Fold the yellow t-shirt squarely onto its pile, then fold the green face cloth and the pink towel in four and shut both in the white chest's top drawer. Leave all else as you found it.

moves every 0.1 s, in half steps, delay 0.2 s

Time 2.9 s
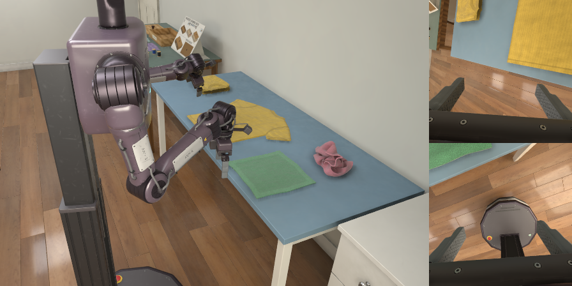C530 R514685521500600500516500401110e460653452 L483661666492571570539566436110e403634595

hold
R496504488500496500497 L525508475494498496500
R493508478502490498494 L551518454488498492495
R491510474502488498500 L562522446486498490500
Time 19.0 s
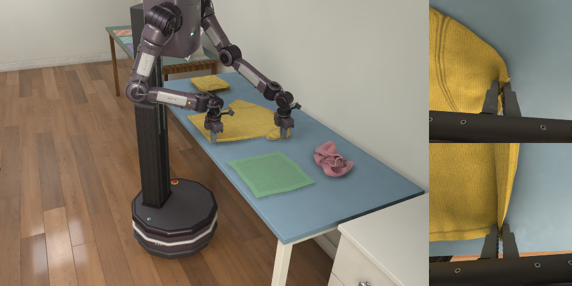C530 R508726638499600503542504409006e424648615 L597726653510599508542503409003e526635701

L496502508
hold
hold
hold
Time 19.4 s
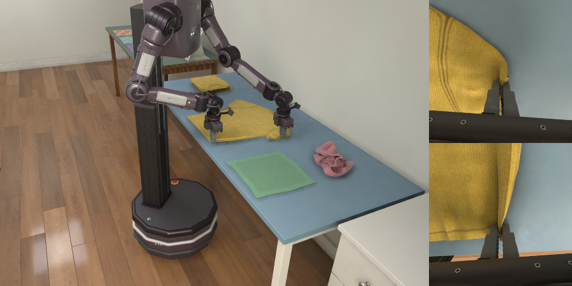C530 R507726638499600503542504409006e424648614 L596726654510599508542503409003e525636702

Le508496504
Le514494510
Le518492509
Le520488507
Le522486505
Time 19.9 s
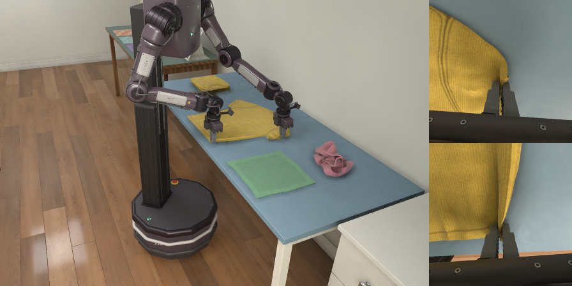C530 R507726638499600503542504409006e424648614 L596726654510599508542503409003e527636704

R498502502 L498496506
R498498502 L498488506
R498494502 L498482504
R496494502500500500495 L496476504
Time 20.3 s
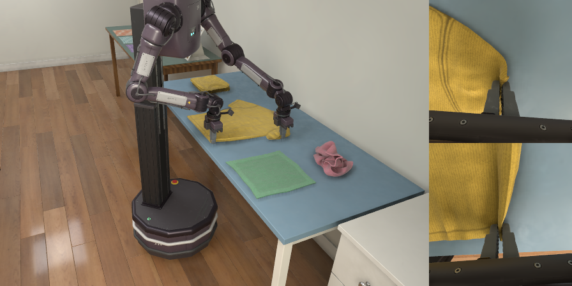C530 R507726638499600504542504409005e424648614 L596725655510599509542504409003e529635706

R496492504 L494472508
R498490504 L494470514
R498488506 L492468516
R496488506 L489466518
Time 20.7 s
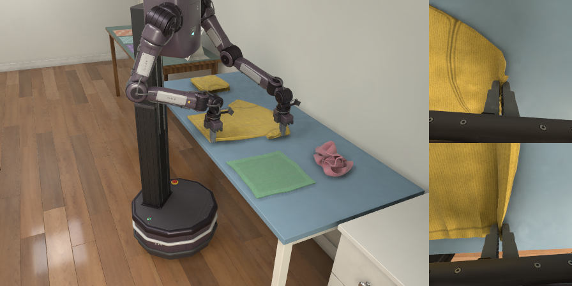C530 R507724639498600504542504409003e423648615 L596719656510599508542503409003e527639710

R496488508 L489464524
R494488508 L487460528
R494486508 L485458532
R496484510498500500500 L483460536
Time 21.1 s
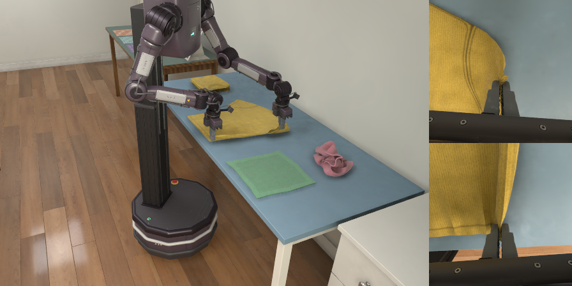C530 R507722640498600504542504409003e422648615 L594712660510599508542503409003e522643715

R498484512494500498500 L479462539496500498500
R496484512490500494500 L479462541490500496500
R494486514486500494500 L477464547486500494500
R492488514486500494500 L475466549486500494500
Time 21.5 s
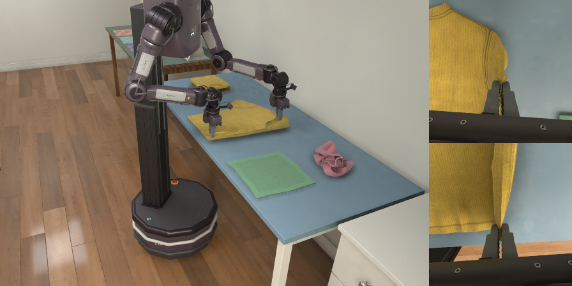C530 R506718642500600500542501409003e423647609 L590704668511599506542500409003e512649721

R494488514486500494500 L474474551486502494500
R492490516486500494500 L474480553486502494500
R492492516484500494500 L474492555486500494500
R492496514484500494500 L474502555486500494500
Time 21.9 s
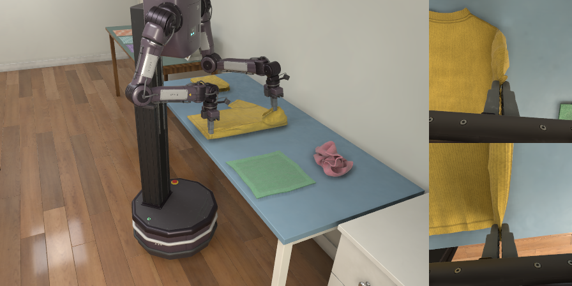C530 R505716645505599490542489410003e433646595 L585697679516599494541488410003e497653724

R492500514486500494500 L474512553486500494500e446502500
R490502514486500494500 L474518551484500494500e450500499
R492504514486500494500 L475524547484502494500e452498497
R494506514486500494500 L477528545486502494500e458498495
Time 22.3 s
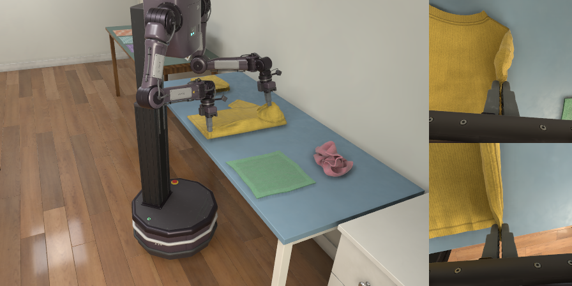C530 R503715648510597478541476412003e447645588 L579698691521596483540476412003e484654725

R494506512486500494500 L481530541486500494500
R494506510486500494500 L481532537486500494500
R494506510486500494500 L481532533488500494500
R494508508486500494500 L485532530488500494500
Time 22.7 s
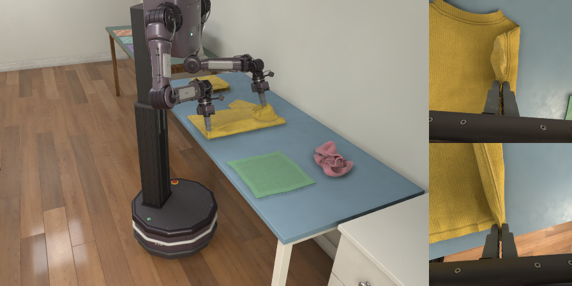C530 R502717651516593467539463416003e459645588 L574706702526592471537463415003e475653723

R496508506488500496500 L487532526488502494500
R496508506488500496500 L489530522488502494500
R496506504488500494500 L491528518488500494500
R498506504490500494500 L492528512490500496500
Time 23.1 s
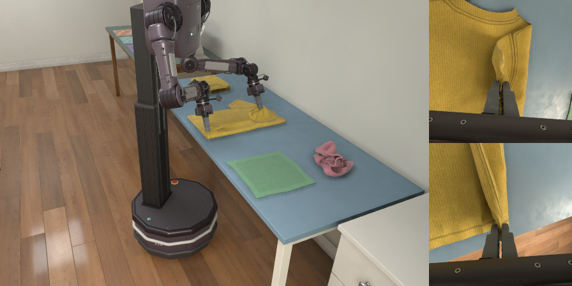C530 R501719652519589458537454419003e466646592 L572712707530588464535455418003e472653725

R496506502490500496500 L494524508490500496500
R496506500490500496500 L496520506492500496500
R498504502492500496500 L496514504492500496500
R498502500494500498500 L496512502492500496500
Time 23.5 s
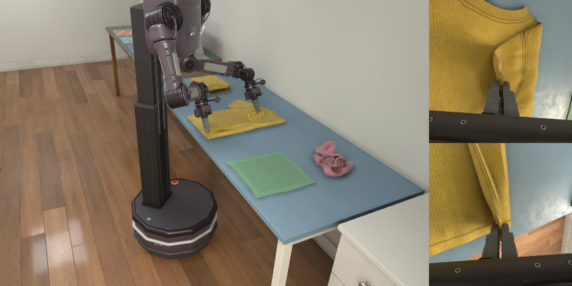C530 R500720653523584451535446424003e470647596 L571719710533584456533446422003e472653727

R500500500496500498500 L498506500
hold
hold
hold
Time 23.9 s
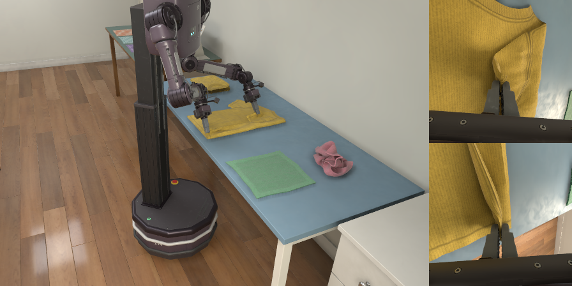C530 R501721653524582448534443425003e472647598 L571720710535581453532443424003e472653727

hold
R496500498 L498500498
R496502498 L498502496
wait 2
R498496500498500500510 L498496500500500500509
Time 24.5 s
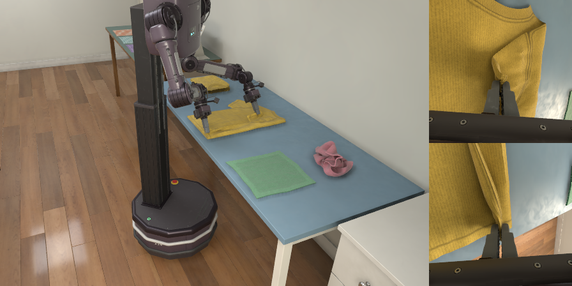C530 R500721653524582448534443425003e472647597 L571721710535581453532443424003e472653727

R498494500500500500519 L498492500500500500521
R496492500 L498492500
R496492500500500500531 L496492500500500500530
R498494502 L496492500
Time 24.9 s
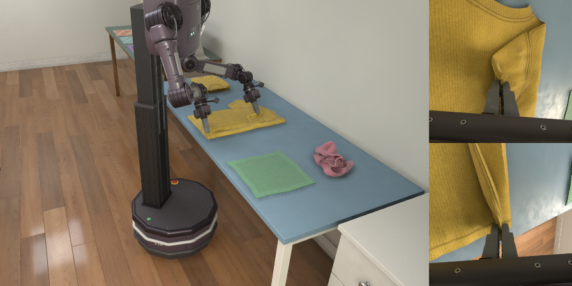C530 R500720653524582448534443425012e471647597 L571720710535581453532443424020e472653727

R498494502500500500509 L498492502500500500503
R496494504 L496490506
R494494508502500500500 L494490510502502502500
R492494516504500502500 L492492514504502504500
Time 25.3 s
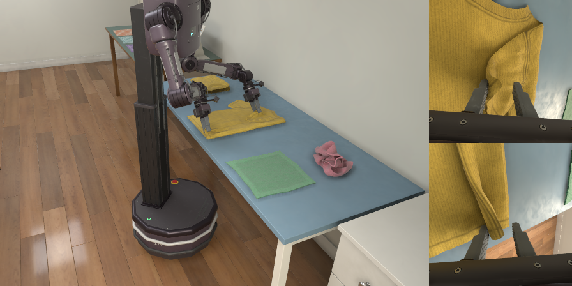C530 R500719653524582448534443425035e471647597 L570718710534581453532443424037e472653727

R489494520506500502503 L491490518504500502505
R485492524 L487490522504500502500
R485492528504500502500 L485490526504500504500
R485494530504500502500 L485490528504500504500
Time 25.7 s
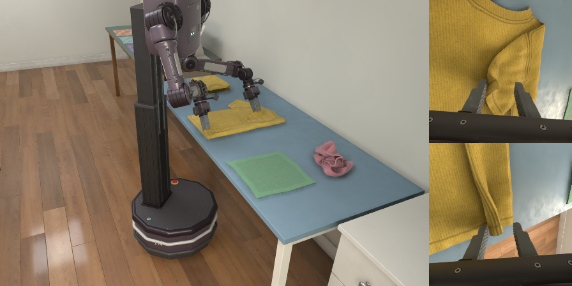C530 R498718657523584451535446424038e471648599 L569717714532583455533446423042e471653728

R485496530504500502503 L485492530504500504503
R483496532504500502500 L485494528
R483496532506500502500 L485494530504500504500
R483498530508500502500 L483494530508500506500
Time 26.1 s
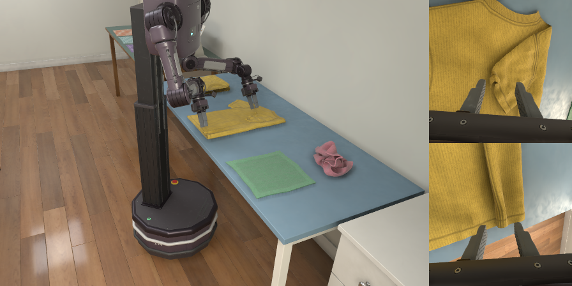C530 R495716665521586453536449422041e470649603 L565715721530586458534449421045e471653731

R483498530512500504500 L483494528510500506500
R483498530514500506500 L483496528512502508500
R483498530514500506500 L483496530512500508500e503498528
R483498534514500504500 L483496532512500508500e497496542
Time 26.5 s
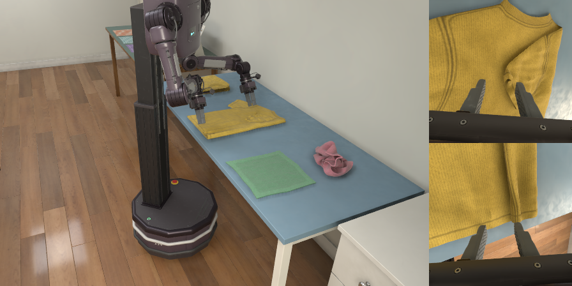C530 R492716671518589459538455419041e467650606 L563714727526589463536455418045e472652734

R483498534512500504500 L481498533512500508500e497492550
R479498535512500506500 L481496533512500508500e498490552
R479498535512500506500 L479496535512500508500e498490552
R481498537514500504500 L479496535512500508500e500488552
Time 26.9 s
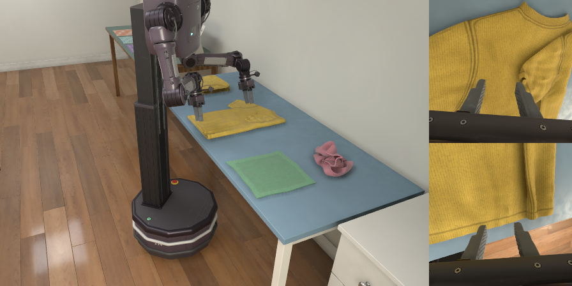C530 R488716680514594469540466415041e463652608 L559714735519594472539467414045e471651744

R481500537514500504500 L479496535512502508500e500484554
R479500537514500506500 L479496537512500508500e500480554
R479498539514500506500 L477498539510500508500e500480554
R477498541512500504500 L477498539510500508500e502478554
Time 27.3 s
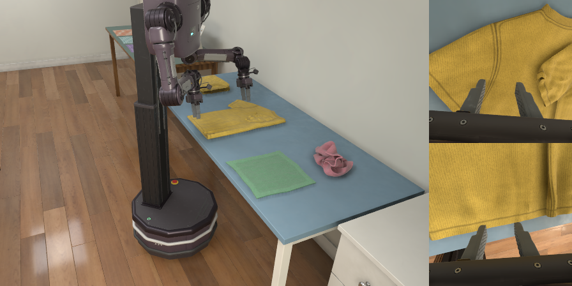C530 R484716688509597479541477412041e459653612 L554713744513597481541477412045e471647756

R477498543512500504500 L477496541512500508500e502474552
R477500543514500506500 L475496543512500508500e503472550
R477500543514500506500 L475498541512500508500e503470550
R475498545514500504500 L475498543512500508500e503468550
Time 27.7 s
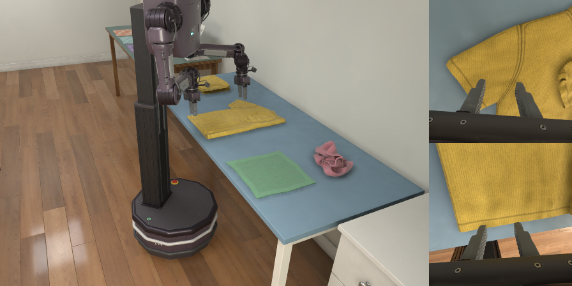C530 R480715697506599487541486410041e456653616 L550713752507599488542486410045e471642767

R477498543512500504500 L477498541512500506500e503468546
R485500526 L485498526e501480528
L494498508502500502500e502494508
R498500498502500500500
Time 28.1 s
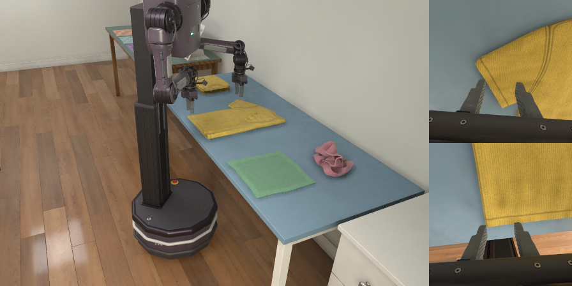C530 R475715706502600496542496409041e453654621 L545713761502600497542496410045e471636777

hold
hold
hold
Le496512484
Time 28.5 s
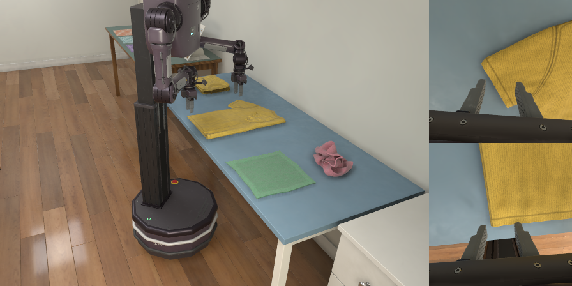C530 R475715707502600497542496409041e453654621 L545713761501600497543497410045e472636776

Le495522472
hold
Le498506490
hold
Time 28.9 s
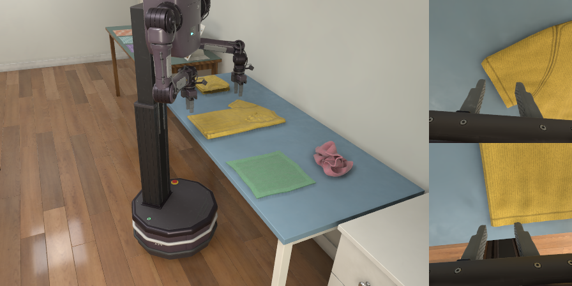C530 R475715707502600497542496409041e453654621 L545713761501600497543496410045e471638773

hold
hold
R498508500 L498510504502500496500e490490512
R498516502 L498522510504500494500e481480521
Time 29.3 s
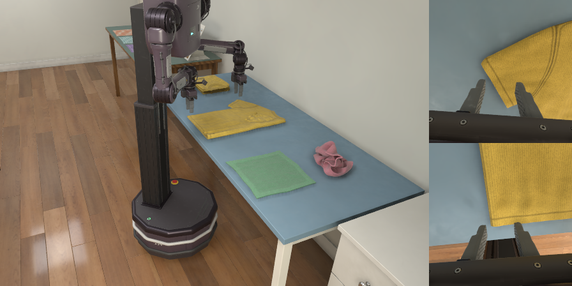C530 R475715707502600497542496409041e453654621 L545713761501600497542497410045e471639772

R496518502 L496526512502500492500
R496516502500498500497 L498522512502500492500
R498516500 L498520510504500492500
R498514500 L498520508504500492500
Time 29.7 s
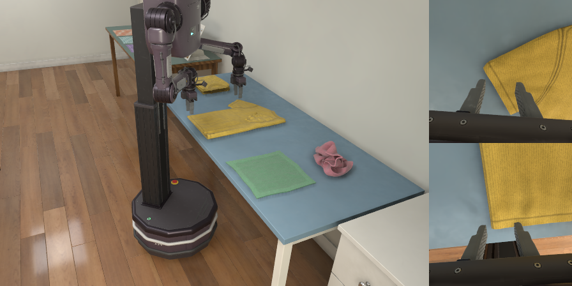C530 R475719707502600497542496409041e453654622 L545718764506600498542496410045e467636774

R498514500 L498518504504500492500
R498514500 L498514502504500492500
R498512500 L498512502
R498512500 L498512500
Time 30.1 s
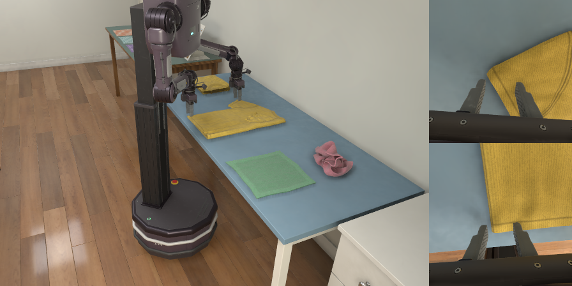C530 R475723707501600497542496410038e453654622 L545722765512599502542497409045e463634774

R498512500 L498512498
R500512498 L500510498
R498510498 L500506498
R498506498 L498502498
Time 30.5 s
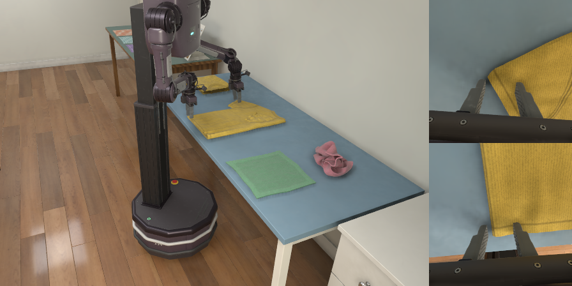C530 R475725708501600497542496410038e453654623 L545725766512599502542497409045e463634774

hold
R498502498500500500494 L498500500500500500492
R500504496 L500500498
R500504494500500500488 L500500496500500500486
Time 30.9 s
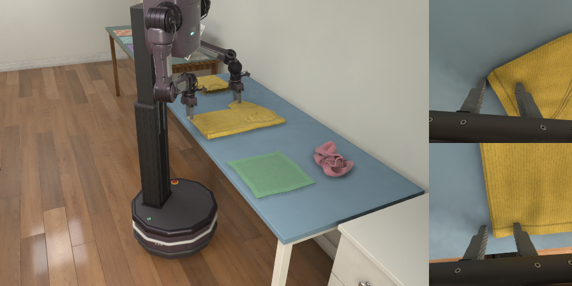C530 R475726708502600497542496410039e453654623 L545726766512599502542497409045e463634774

R500504492 L500500494
R502504492500502500486 L500500494500500500490
R500504494 L502502494500500500490
R500504494500500500492 L502502494500500500490
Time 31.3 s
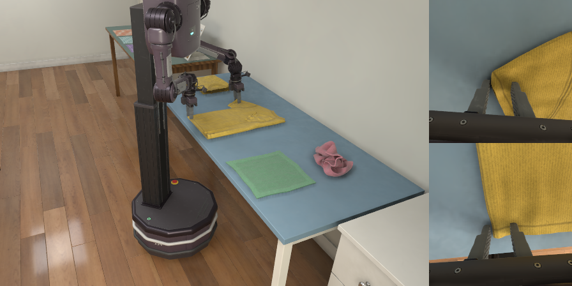C530 R475726707502600496542496409023e453654623 L545726765512599502542496409027e463635774

R500504492 L500500494
R500504492502500500495 L500502494502500500494
R502504490 L500502492
R500504490500500500497 L500502492500500500496
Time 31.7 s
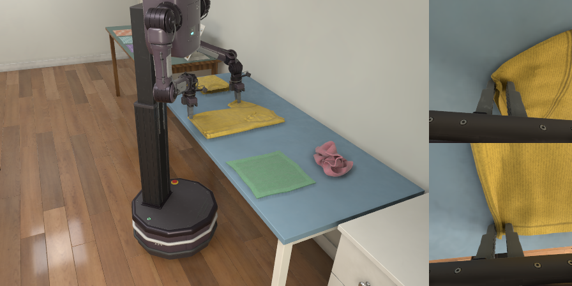C530 R476726706502600497542496409009e453654622 L546726763512599502542497409011e464635774

R502504490 L502502492
R502506492 L502502494
R500506492 L500502492500500500495
R500504490 L500502492
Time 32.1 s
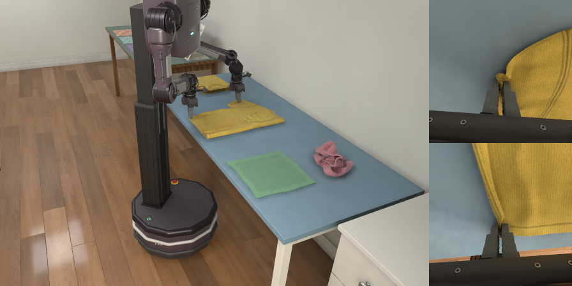C530 R476726705501600497542497409004e453654621 L547726762512599502542496409005e464636773

R502504490 L500502494
L500502494
R500506494 L500502496
hold
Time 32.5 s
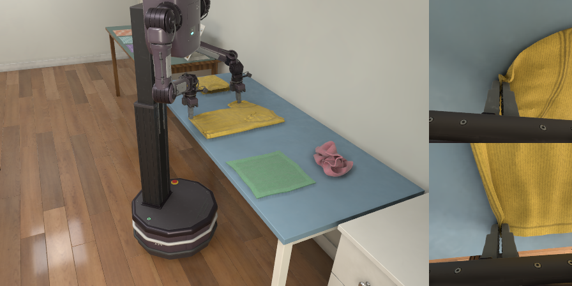C530 R477726704501600497542497409004e453654620 L547726761512599502542496409003e464636773

hold
hold
Re510500498
hold
Re518500503
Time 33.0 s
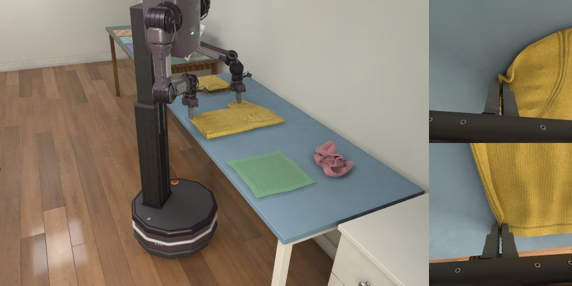C530 R477726704502600497542497409004e453654620 L547726761512599502542496409003e464636773

Re522500505
Re522500507
Re522498509
Re524498511
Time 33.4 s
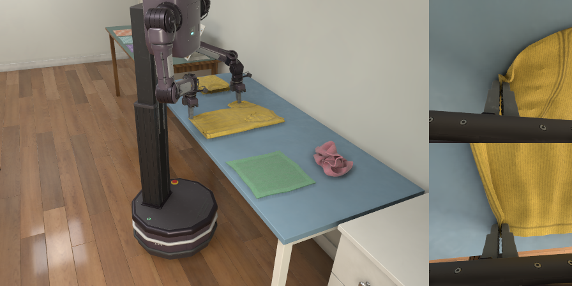C530 R477726704502600497542497409004e457654621 L547726761512599502542496409003e464636773

Re528496513
Re532496513
Re534494515
R500504494e534494515
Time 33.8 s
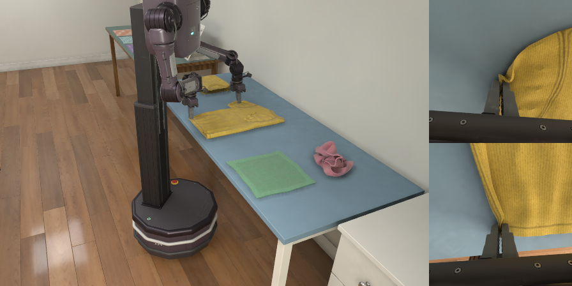C530 R477726704502600497542497409004e463653623 L547726761512599502542496409003e464636773

R498500496e522496513 L498494498502500498500
R498496498 L498486498502500496500
R498494498500500500495 L500480498502500494500
R498492498 L500476496
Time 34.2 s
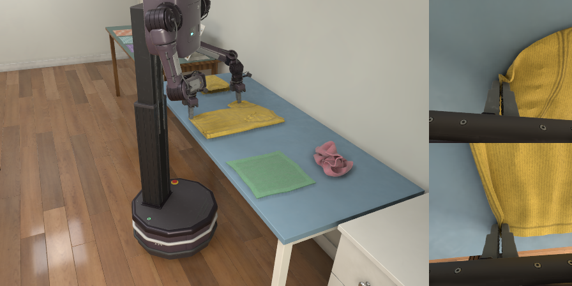C530 R477726704501600497542496409003e467652625 L547725761514599503542497409003e463636773

R498488496 L500472490502500496500
R500486494 L504468488504500494500
R500486492 L506466484504500494500
R500486492 L507464480506500496500
